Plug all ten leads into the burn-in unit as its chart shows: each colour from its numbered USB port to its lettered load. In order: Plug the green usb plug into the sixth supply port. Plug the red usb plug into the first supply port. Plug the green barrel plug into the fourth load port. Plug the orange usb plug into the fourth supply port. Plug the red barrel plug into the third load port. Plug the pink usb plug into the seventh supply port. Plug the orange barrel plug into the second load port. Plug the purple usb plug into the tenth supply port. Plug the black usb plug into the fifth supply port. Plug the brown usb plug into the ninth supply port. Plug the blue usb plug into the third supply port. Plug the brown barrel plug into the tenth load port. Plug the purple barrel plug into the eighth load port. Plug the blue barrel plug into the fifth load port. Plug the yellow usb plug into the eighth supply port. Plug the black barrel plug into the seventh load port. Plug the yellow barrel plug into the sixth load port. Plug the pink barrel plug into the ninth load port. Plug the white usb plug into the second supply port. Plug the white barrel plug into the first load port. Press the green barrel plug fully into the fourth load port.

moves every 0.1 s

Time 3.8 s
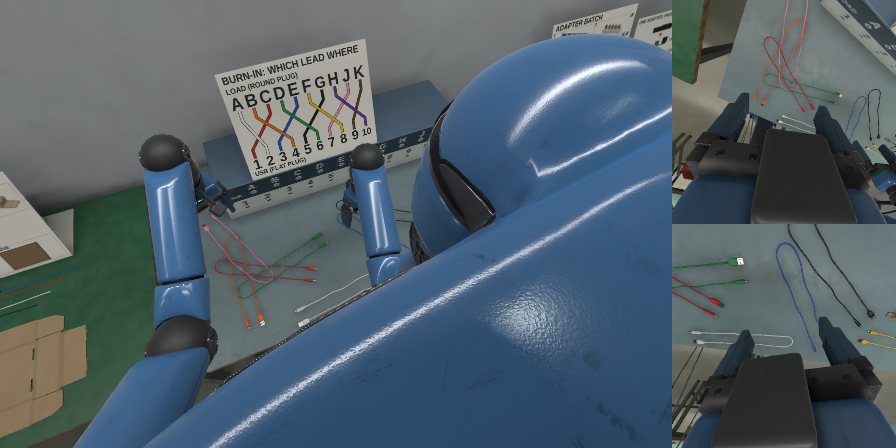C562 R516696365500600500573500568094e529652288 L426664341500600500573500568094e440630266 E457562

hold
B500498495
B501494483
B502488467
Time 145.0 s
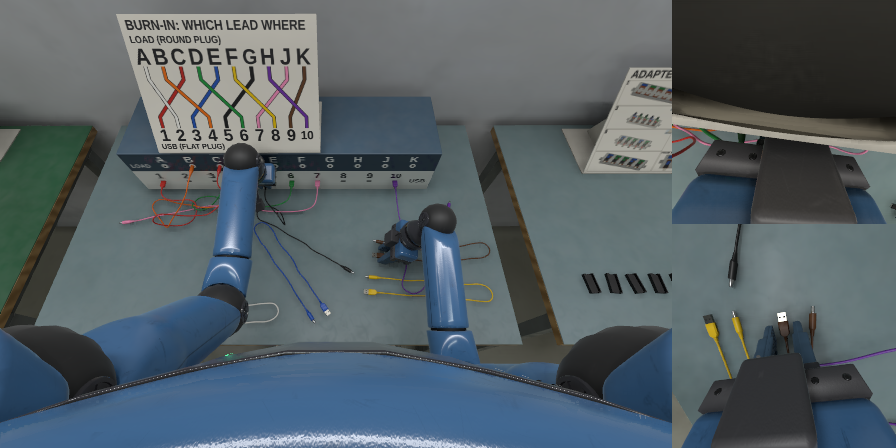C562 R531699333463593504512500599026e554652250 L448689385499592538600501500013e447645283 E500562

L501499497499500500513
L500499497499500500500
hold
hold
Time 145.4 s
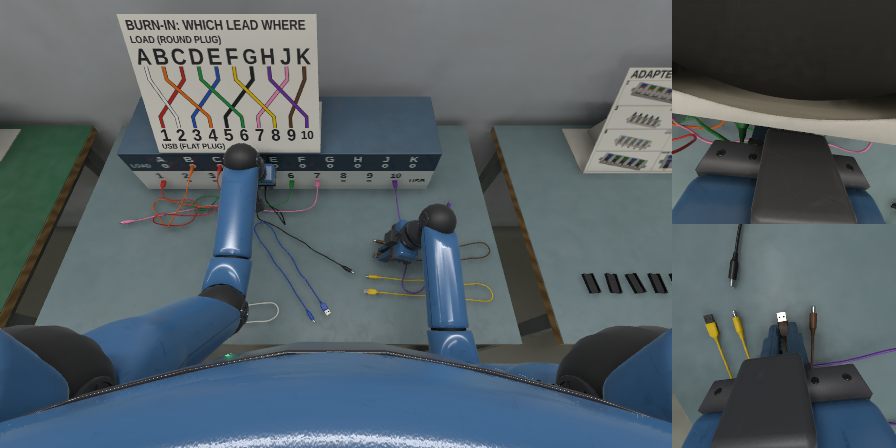C562 R531699333463593505512500599014e553652251 L448689384499593538600501500026e446645283 E500562

R500501500
hold
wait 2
R500490503 L502490494
R499480507500501500500 L504481486500501500500
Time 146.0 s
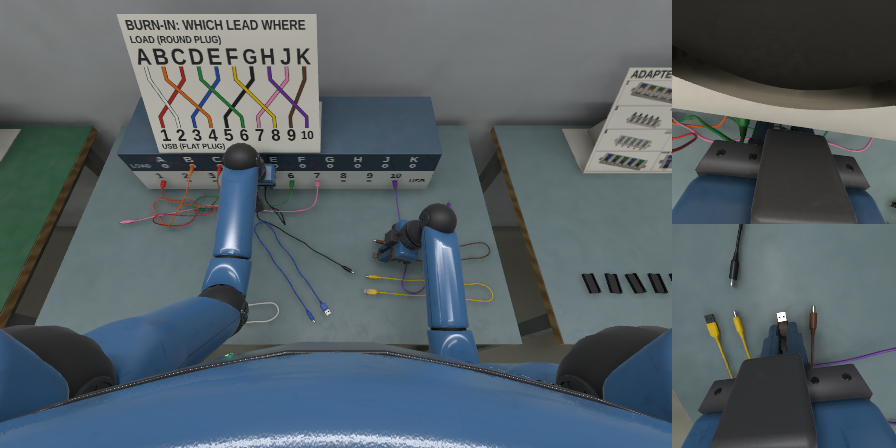C562 R531698333463593504512500599013e554652251 L448687383499593538600501500026e447645282 E500562

R497475514499509498500 L508477476499507502500
R495476519498519497500 L511478469497515504500
R494479523498525496500 L512482468495522505500
R495485524499527496500 L513487469494526506500
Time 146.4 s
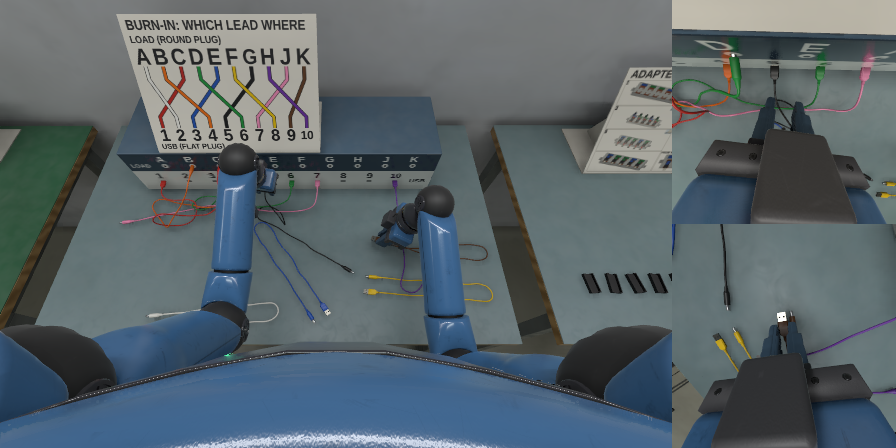C562 R529688341469594511536501593013e553651258 L452678371502594534598505480026e447648276 E500562

R495489525500528497500 L515492470494528506500
R495492526500529498500 L515494470494530505500
R495494526501529499500 L515495470494530504500
R495495527502529499500 L516496469496530503500
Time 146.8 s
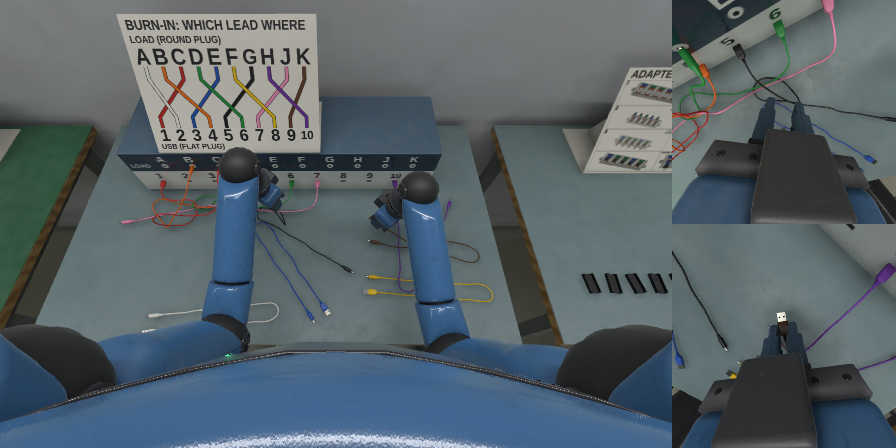C562 R527684351478595521568500573013e551650264 L458675360506596526583509445026e448649270 E500562

R495498527502528500500 L516497469498530503500
R496499527503528501500 L516498469499530502500
R496501527505529502500 L516500470501530502500
R496504527505528502500 L516501470503529501500
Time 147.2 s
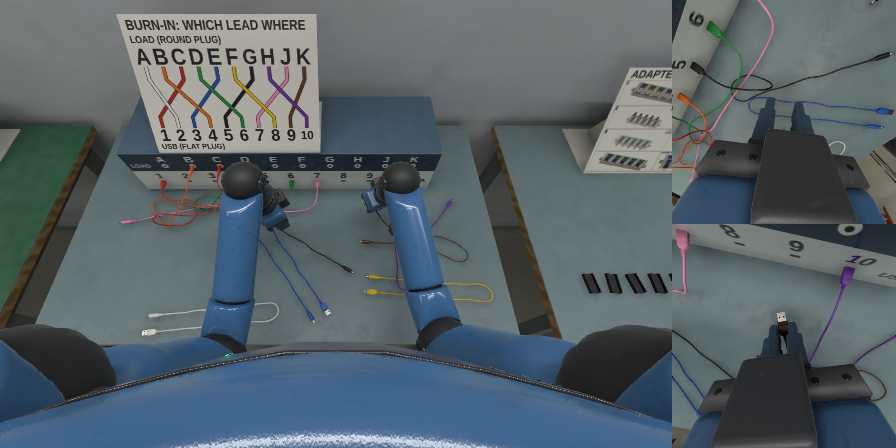C562 R525684363489594532593498537013e548649270 L465674346512597519549511414026e448651262 E500562

R497506527505525502500 L517501470503529500500
R498508526505521503500 L517502469502530500500
R498509522504513502500 L517503469502530500500
R499509517 L517504470502529500500
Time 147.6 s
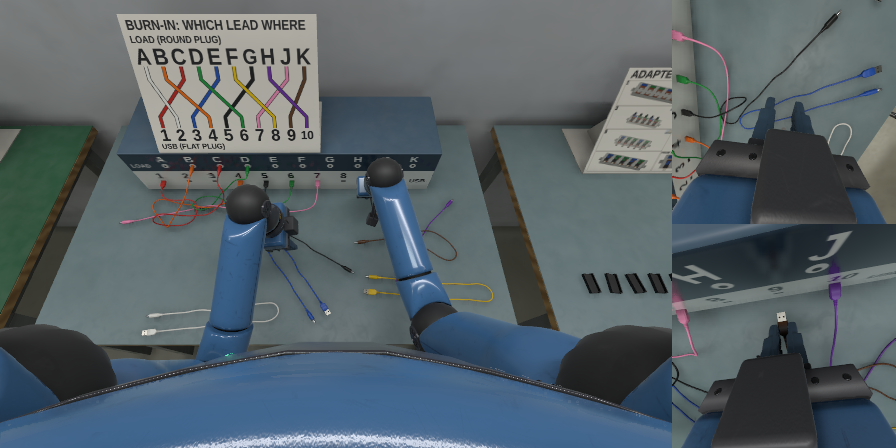C562 R524687376499591541600500502013e546647276 L473675331520597515500516401026e446652251 E500562

R500505509500501500500 L516505471501529500500
L517505471501529499500
L517506470501529498500
R500500499 L516507470501530497500
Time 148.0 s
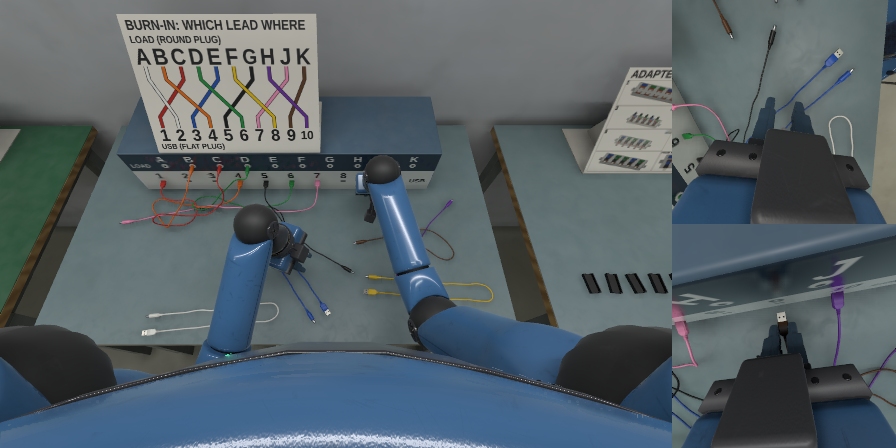C562 R524689378500591541600500501013e545646278 L481677318526596507458518411026e444652243 E500562

L516509471501530497500
L517511471500528497500
L516513472498522497500
L514515476496516498500
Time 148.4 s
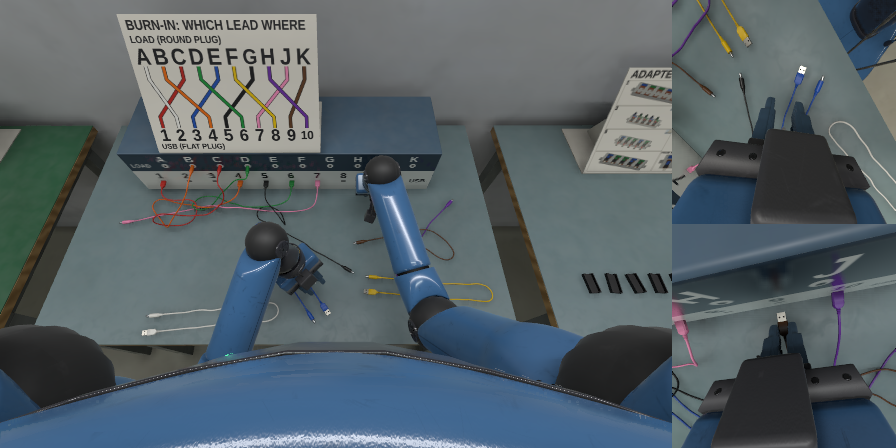C562 R524689378500591541600500501013e545646278 L488682305531595495427521435026e442651238 E500562

L510517482493509500500
L506515489492504502500
L503509495495502502500
hold
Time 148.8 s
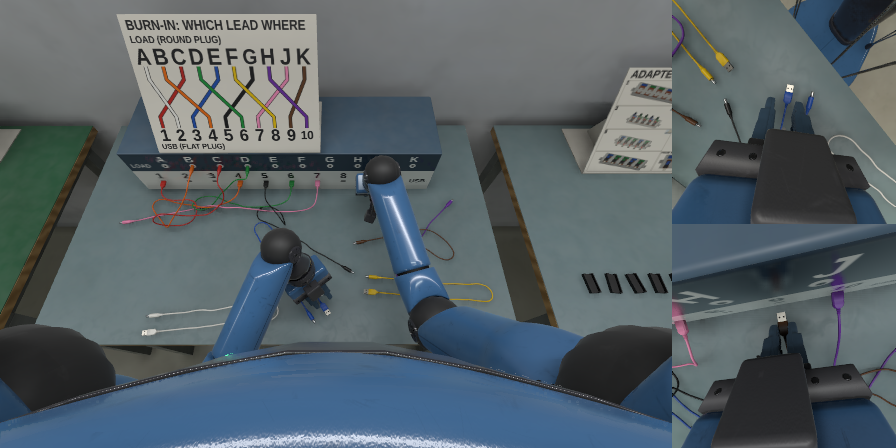C562 R524689378500591541600500501013e545646278 L491688300529594484421514441026e442651239 E500562

hold
hold
hold
hold
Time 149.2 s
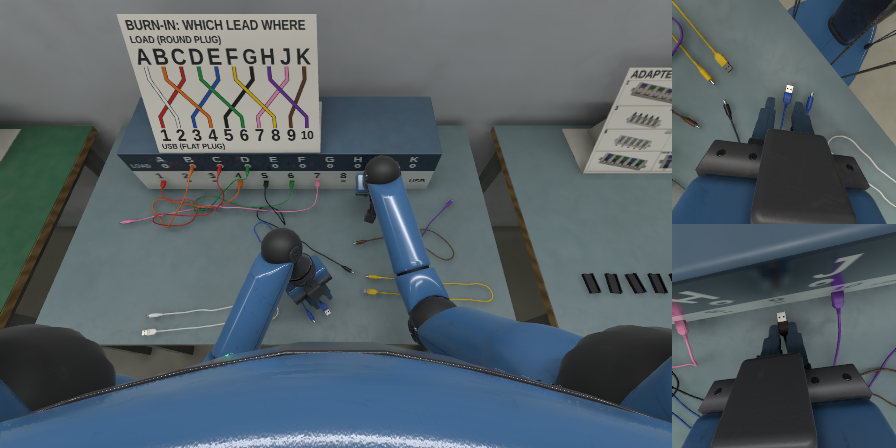C562 R524689378500591541600500501013e545646278 L491688300529594483420514441026e442651239 E500562

R500500503
R500500505
R500500506
R500500505
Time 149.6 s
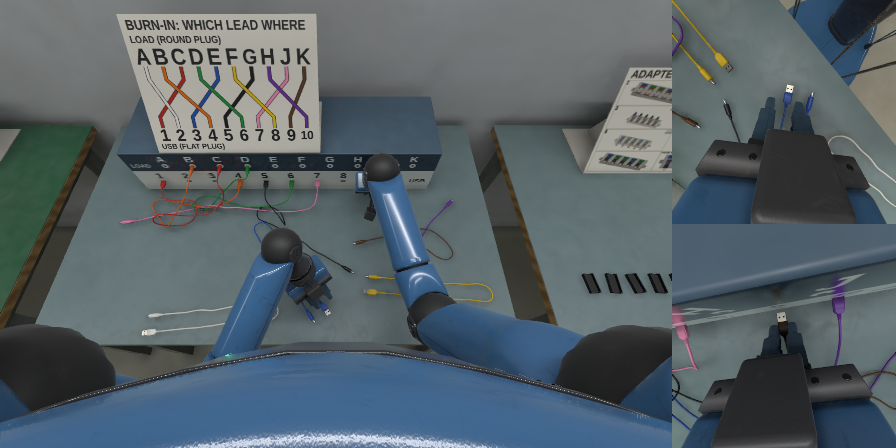C562 R524689380500591541600500501013e545646280 L491688300528594483420514441026e442651239 E500562

R500500505
R500500505
R500500505
R500499504
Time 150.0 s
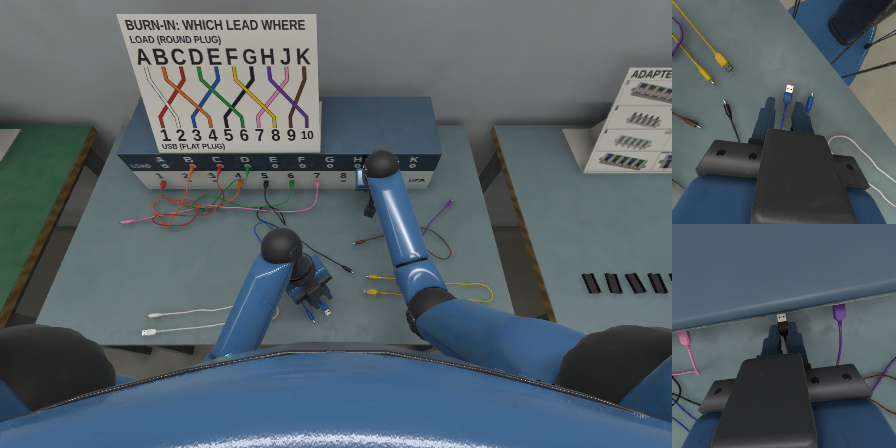C562 R524689383500591540600500501013e544645282 L491688300528594483420514441026e442651239 E500562

R500499505
R500500506
R500500507
R500500507
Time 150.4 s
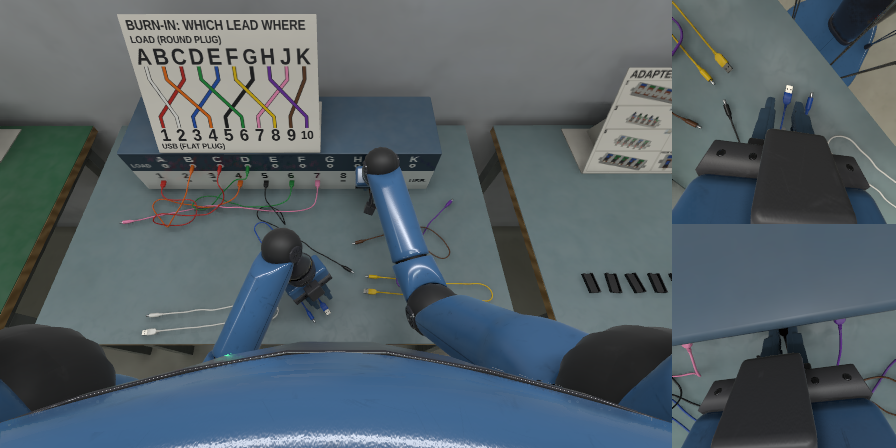C562 R524689384500592540600500501013e544644284 L491688300528594483420514441026e442651240 E500562

R500500508
R500500510
R500500510
R500500508
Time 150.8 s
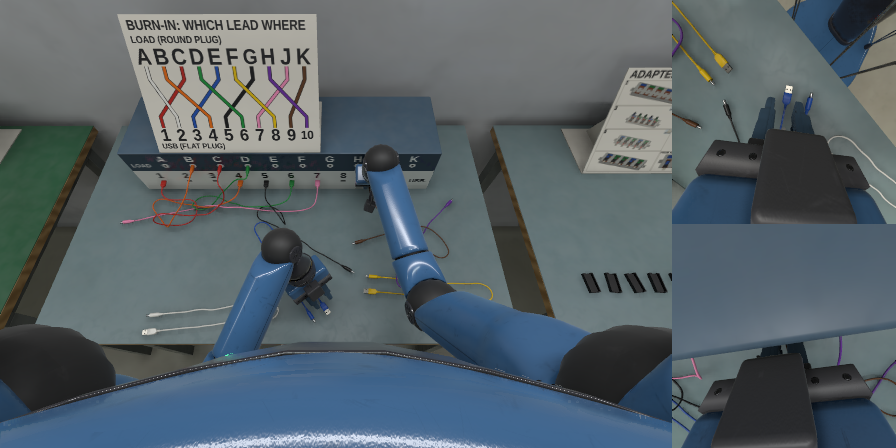C562 R524689386500592539600500501013e544643286 L491688300528594483420514441026e442651240 E500562

R500500505
R500500502
R500500500
R500500498
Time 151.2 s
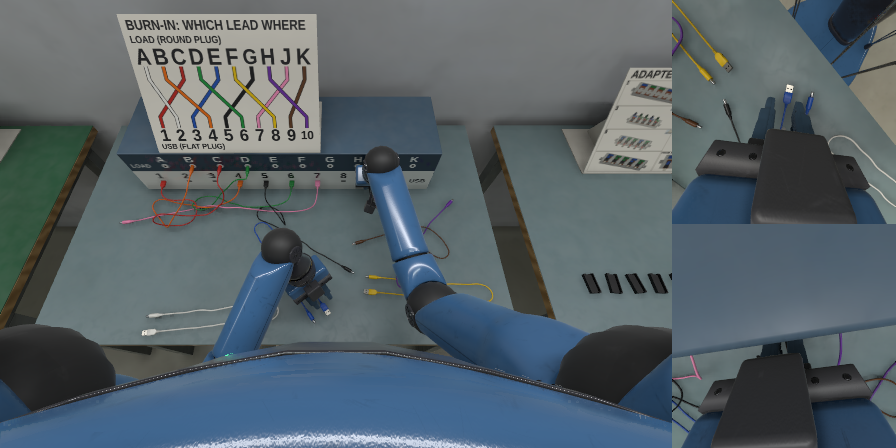C562 R524689385500592540600500501013e544644284 L491688300528594483420514441026e442651239 E500562

R500499497
hold
hold
L501508497495500503500
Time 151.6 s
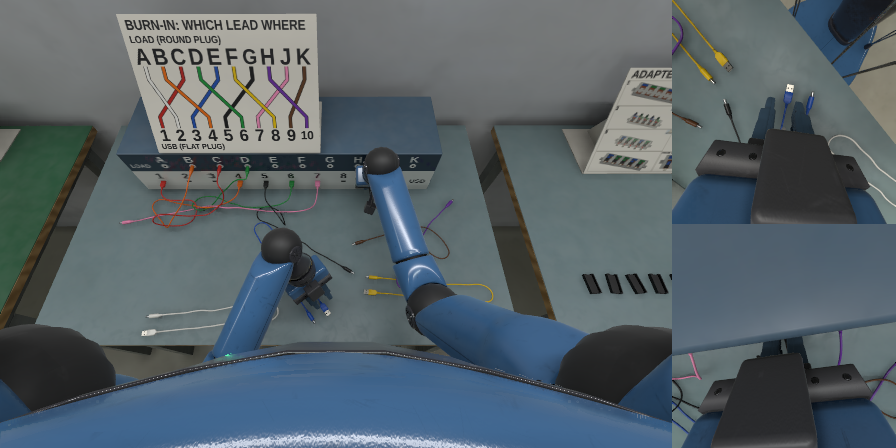C562 R524689384499591541600500501013e544644283 L491689299528594482420513441026e442651239 E500562

L501517496490501505500
L501518497490502504500
L500516497493501503500
L500513498497500502500
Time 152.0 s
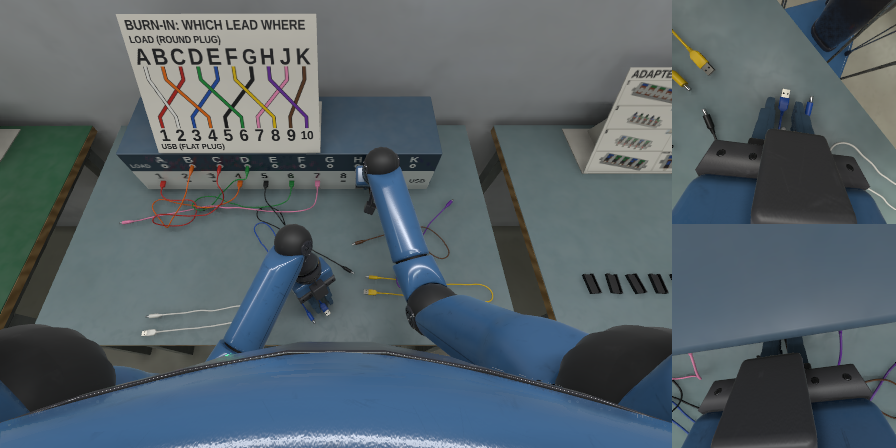C562 R524689384499591541600500501013e544644283 L491697298522593469419500441026e444652244 E500562

L500510499
L500507499
L500505499
hold
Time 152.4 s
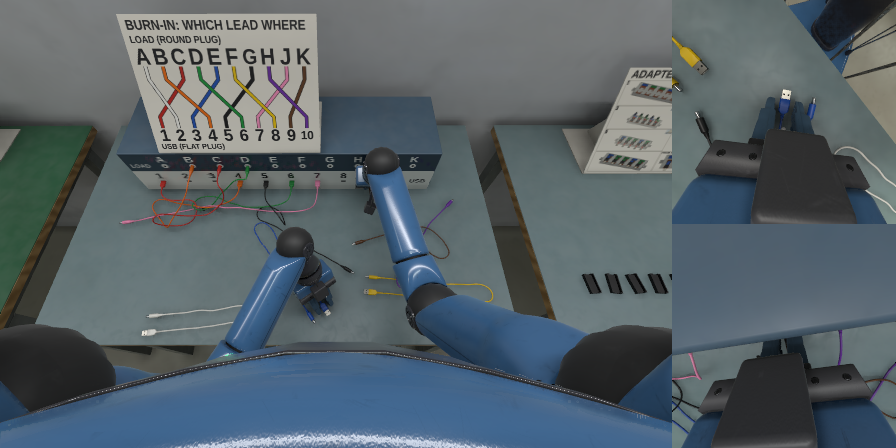C562 R524689384499591541600500501013e544644283 L492699298522593469419500441026e444652244 E500562

L500501499
R500499497500500500514 L500501499500500500474
R500499497500500500513
hold
hold
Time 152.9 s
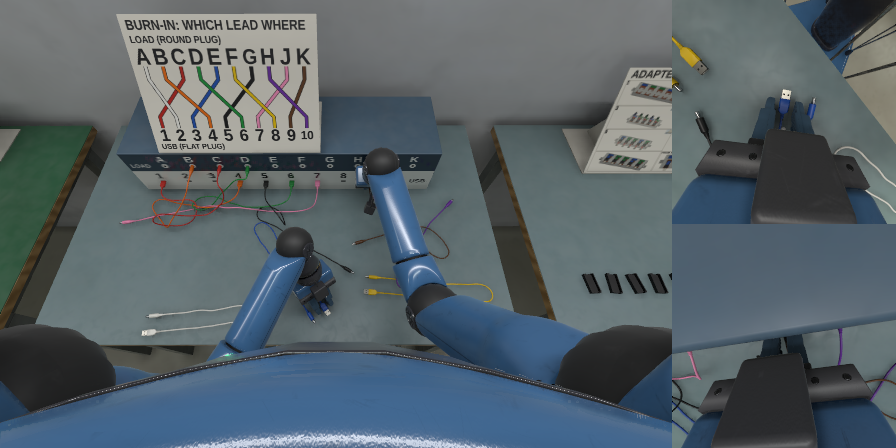C562 R524689384499591541600500501020e544644283 L492699298522593470419500441024e444652244 E500562

hold
hold
hold
hold
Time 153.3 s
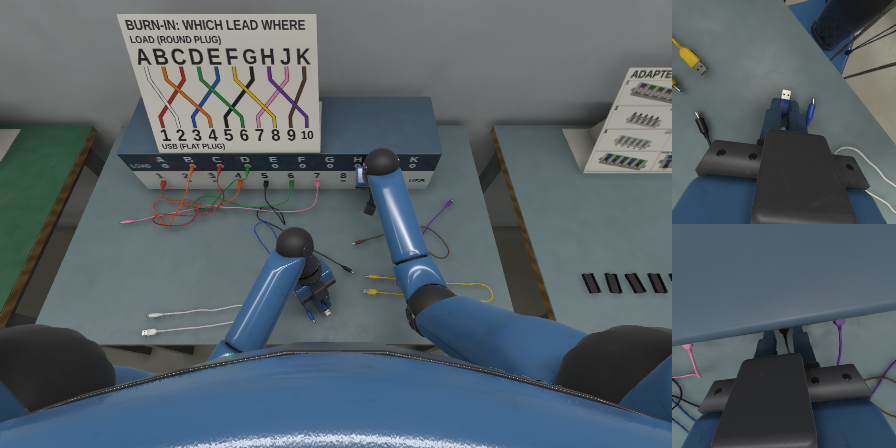C562 R524689384499591541600500501026e544644283 L492699299522593470419500441013e444652245 E500562

R500500500
hold
hold
R500492492500500500495 L492495501505499498500
R500485484499499499500 L482488502510498497500
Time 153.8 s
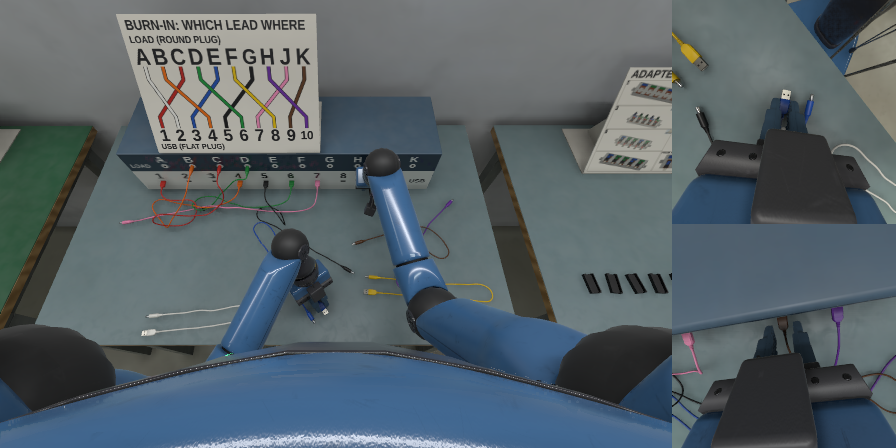C562 R524687381499591541600500501024e544645281 L489698299524594475420504441013e443652242 E500562

R499482479497491497500 L472483505510495498500
R498482477495482495500 L465481509509491501500
R498485479494476494500 L462481513507483504500
R498488482494474493500 L462482517505476506500
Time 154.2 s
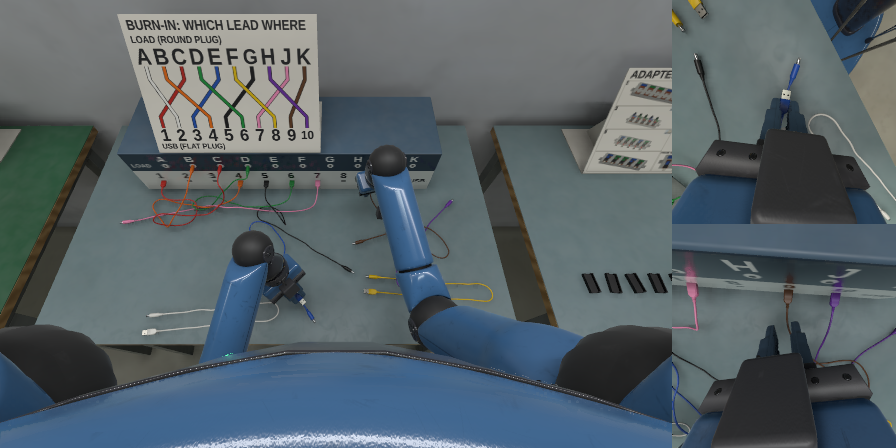C562 R523680373496594534595493529021e545646279 L474690304525596491433511427013e442651233 E500562

R498491483494473494500 L463484520504472507500
R498492482494472495500 L463486521504471506500
R498492481494472496500 L464488521503471505500
R497492480494472496500 L464488522503471505500
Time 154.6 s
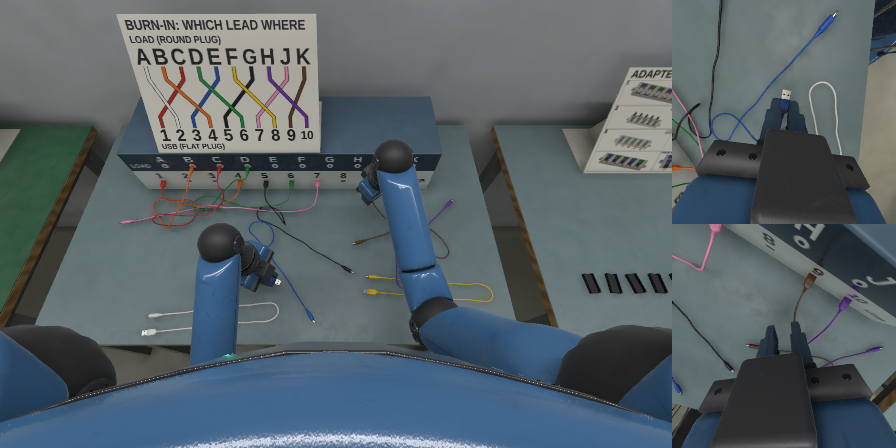C562 R522676364491597523574491567021e546646278 L458684313518598506469511406013e445651233 E500562

R497494480495472497500 L464489524503470504500
R496495480496472498500 L464490526503470502500
R496497480497472499500 L465491527502470501500
R496498479499472500500 L465491528502470501500
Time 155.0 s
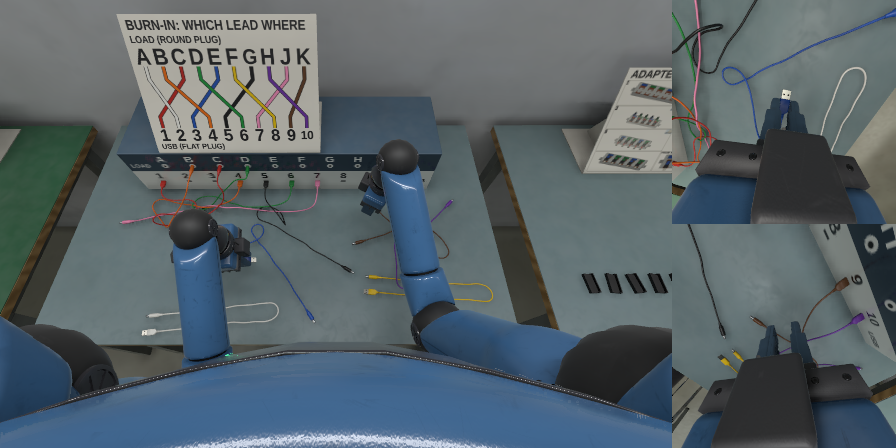C562 R520674355486598513539493592021e546647276 L442679324510598516513515402013e447651240 E500562

R496500479501472500500 L465492528502471500500
R496503480502472501500 L466493528501471498500
R495506481501472501500 L466494530500471497500
R495511483500472501500 L467495531500471496500
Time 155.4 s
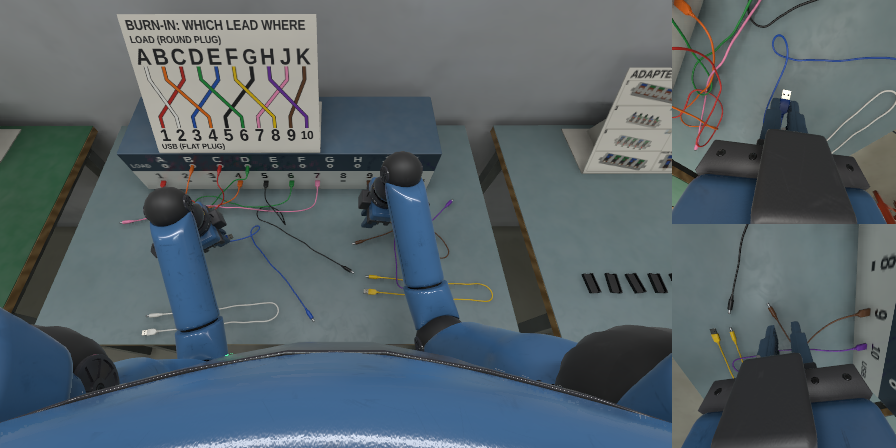C562 R518676347480598508497491600021e548649271 L427677337506598520554514417013e444652253 E500562

R496516487498474502500 L468496532500471495500
R497521492496477502500 L469497533500471495500
R498521498494486500500 L470499534501472495500
R499517502494495499500 L472501534503472495500
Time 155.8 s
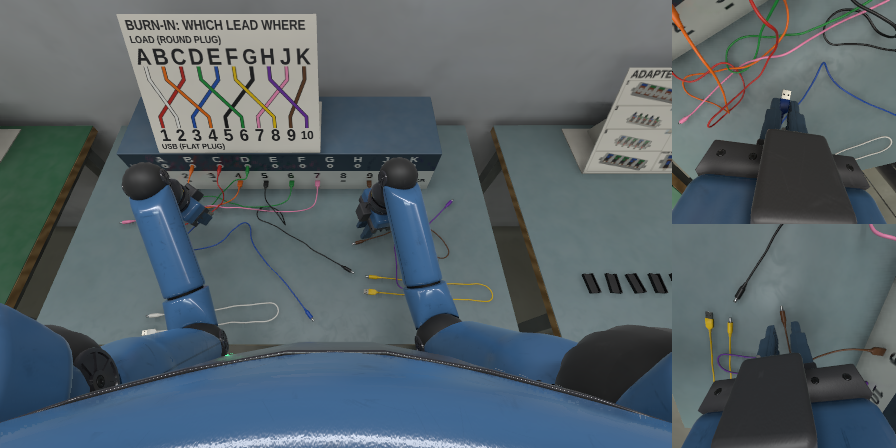C562 R517685344478597495470498595021e548649271 L413676351505597523585508449013e438649267 E500562

R500509501496499499500 L475503535505472495500
R500502500 L478506536507472495500
L484510537508474495500
L491515537507477495500
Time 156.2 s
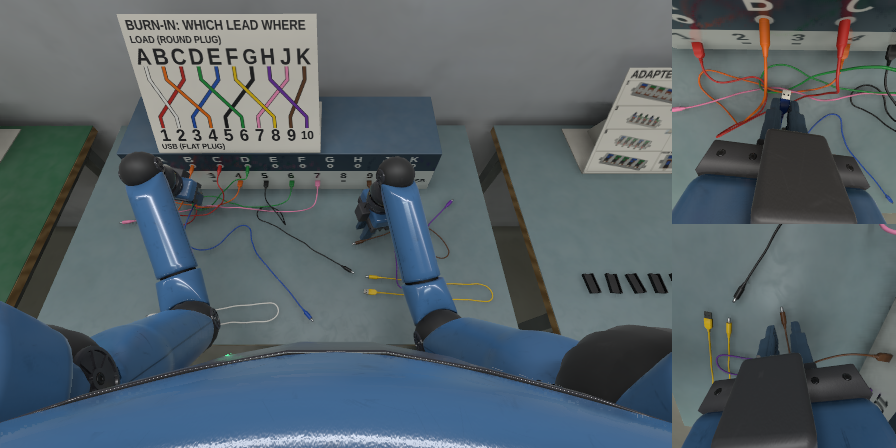C562 R517686344479597493469500595021e548648273 L405679365502595532599504483013e434647276 E500562

L501518531505484496500
L509519524503491498500
L513517517502496499500
L513514510
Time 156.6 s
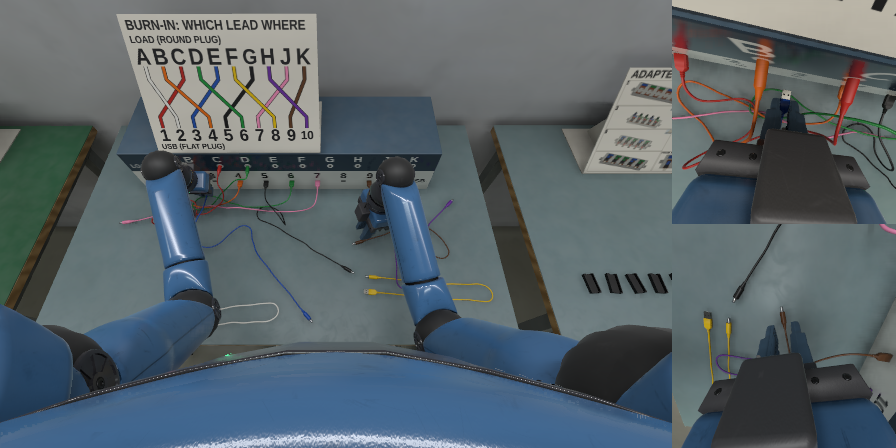C562 R517686344479597493470500595021e548648273 L407687376500593537600500501013e434645280 E500562

L509507503
L503502500
R500500500
L500500500500500500500
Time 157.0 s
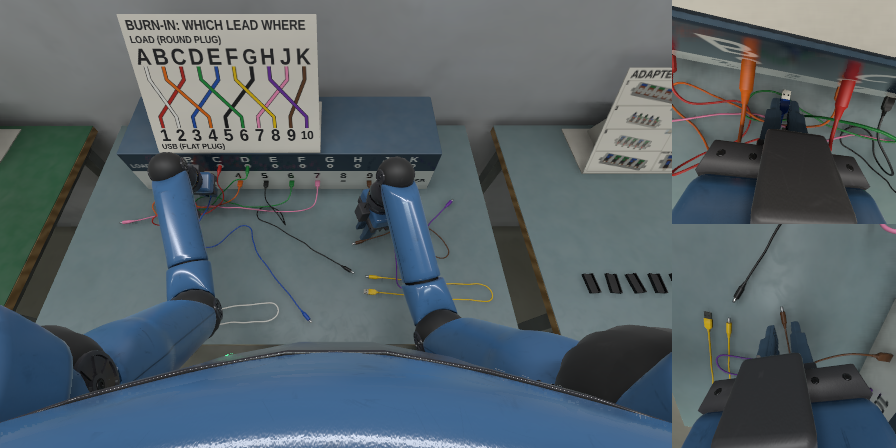C562 R517686344479597493470500595021e548648273 L409689378500593537600500501013e435645281 E500562

hold
hold
hold
hold
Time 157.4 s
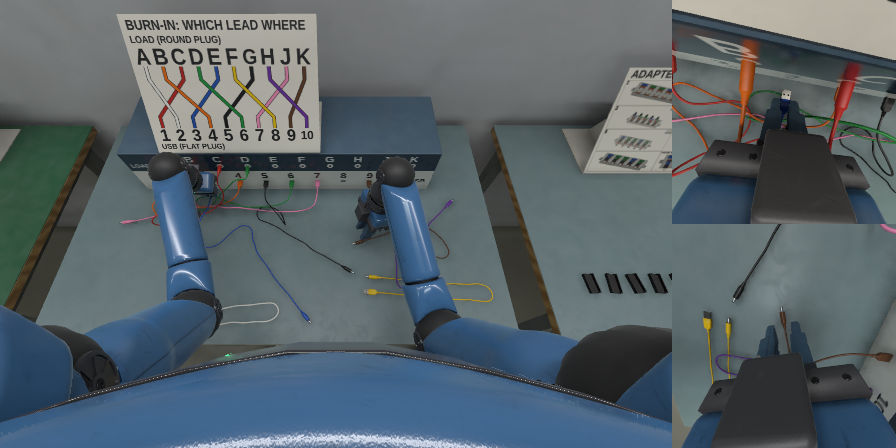C562 R517686344479597493470500595021e548648273 L409689378500593537600500501013e435645281 E500562

hold
hold
hold
hold
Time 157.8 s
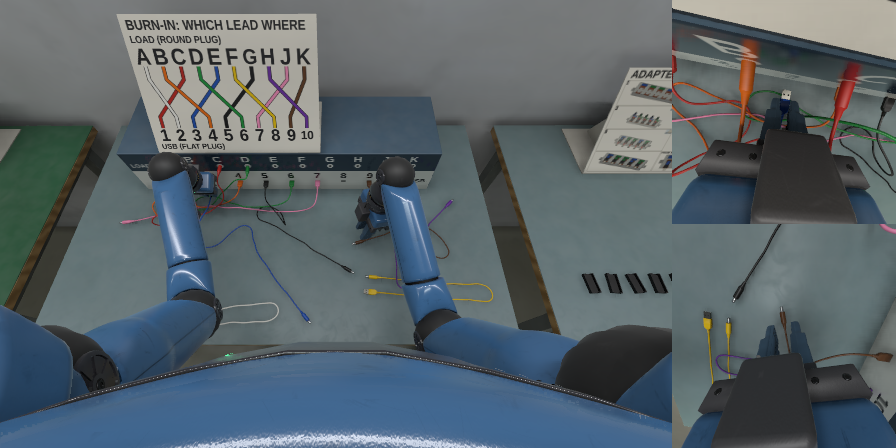C562 R517686344479597493470500595021e548648273 L409689378500593537600500501013e435645281 E500562

hold
hold
hold
hold
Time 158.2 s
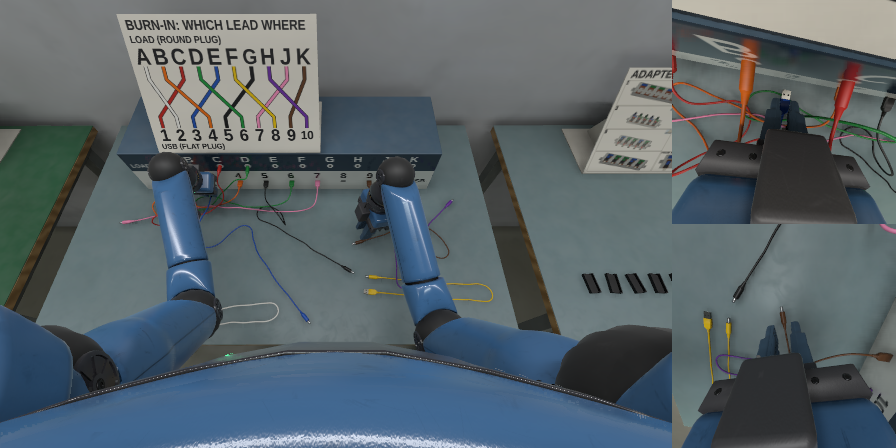C562 R517686344479597493470500595021e548648273 L409689378500593537600500501013e435645281 E500562

hold
hold
hold
hold
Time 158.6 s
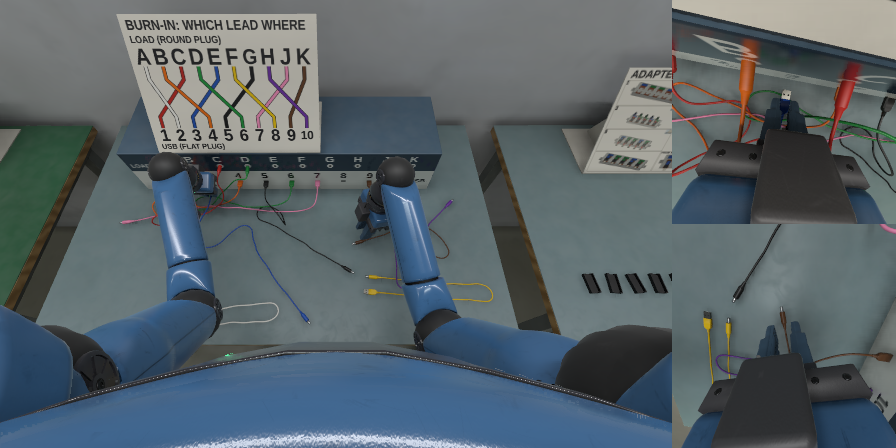C562 R517686344479597493470500595021e548648273 L409689378500593537600500501013e435645281 E500562

hold
hold
hold
hold
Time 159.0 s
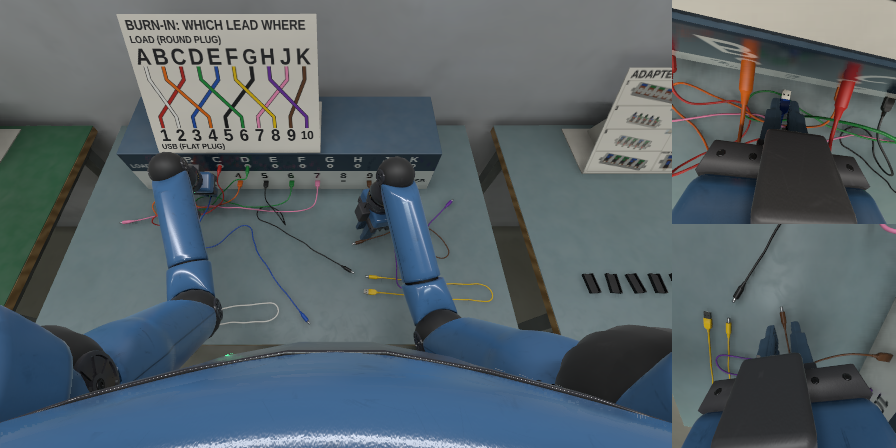C562 R517686344479597493470500595021e548648273 L409689378500593537600500501013e435645281 E500562

hold
hold
hold
hold
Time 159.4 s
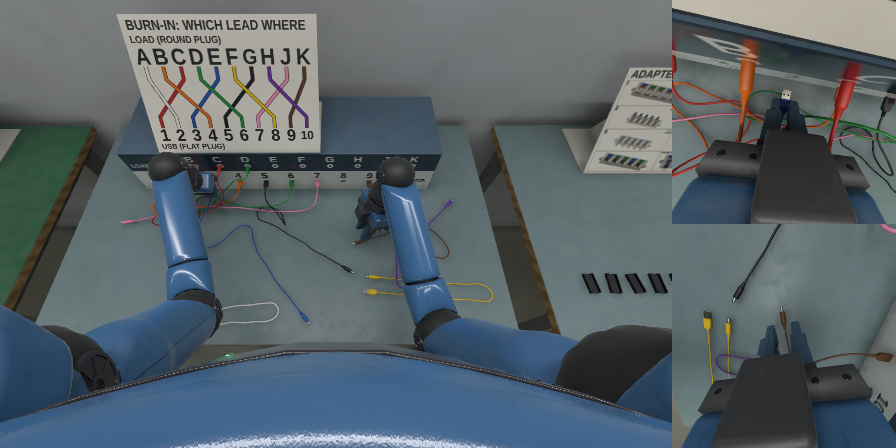C562 R517686344479597493470500595021e548648273 L409689378500593537600500501013e435645281 E500562

hold
hold
hold
hold
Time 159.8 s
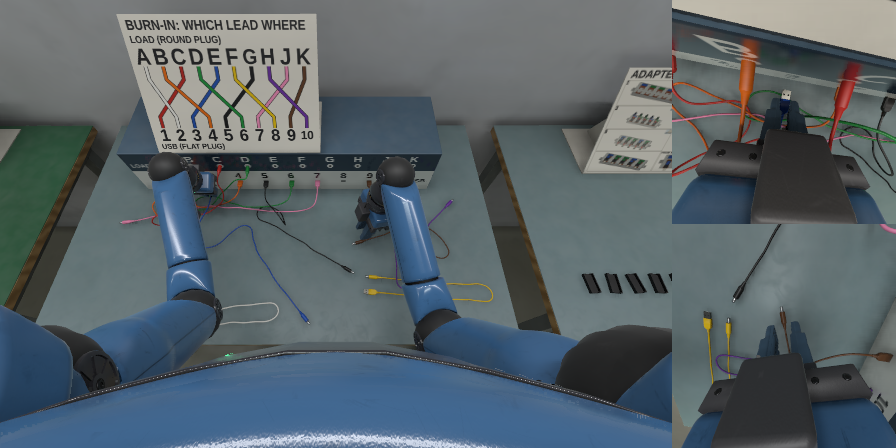C562 R517686344479597493470500595021e548648273 L409689378500593537600500501013e435645281 E500562

hold
L500500501
L500500503
L501499505501500500500
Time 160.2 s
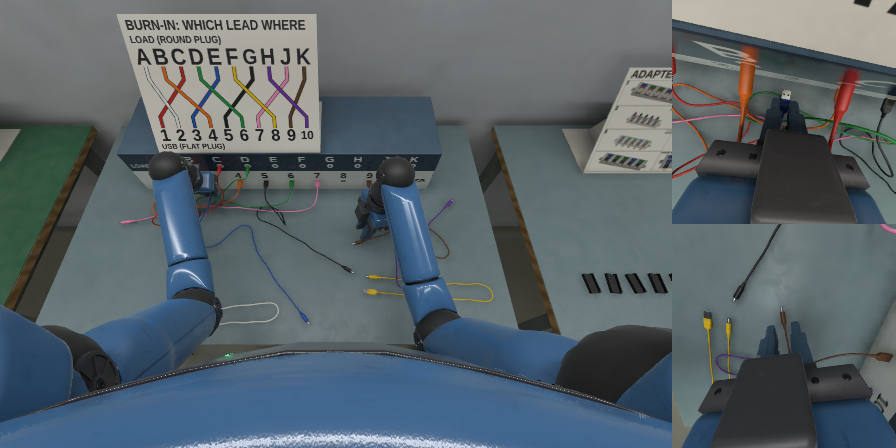C562 R517686344479597493470500595021e548648273 L409689379500593537600500501013e435645281 E500562

L501499506
L501499506
L500500506
L500500505
